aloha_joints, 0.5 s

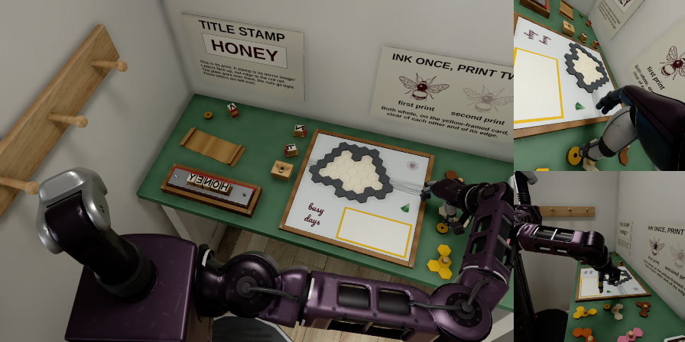R joints 115 105 -121 76 120 -63 -65, 326 -552 77, 1 1 -100, 89 46 1, 59, tips 13 4 105, 20 75 106, 5 75 105, -8 34 55, -18 33 50. Torso joints 675. Base. Camera -140 -249 980, 54 11 -84, 4 -99 -10
[2.006, 1.824, -2.112, 1.327, 2.089, -1.093, -1.132, 0.73, 0.013, 0.004, 0.105, 0.020, 0.075, 0.106, 0.005, 0.075, 0.105, -0.008, 0.034, 0.055, -0.018, 0.033, 0.050, 0.675, 0.000, 0.000, 0.000]

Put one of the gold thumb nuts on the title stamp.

[2.004, 1.720, -2.359, 1.078, 2.379, -1.059, -1.476, 0.73, 0.013, 0.004, 0.105, 0.020, 0.074, 0.105, 0.005, 0.075, 0.105, -0.008, 0.034, 0.054, -0.018, 0.033, 0.050, 0.675, 0.000, 0.000, 0.000]
